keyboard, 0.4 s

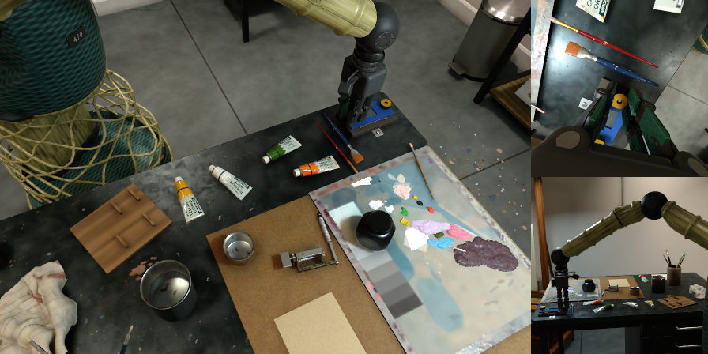R 214 686 650, 0 100 0, -54 0 84, 22. Base. Camera 1430, 1 83 56, 100 -1 0

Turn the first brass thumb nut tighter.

> z15
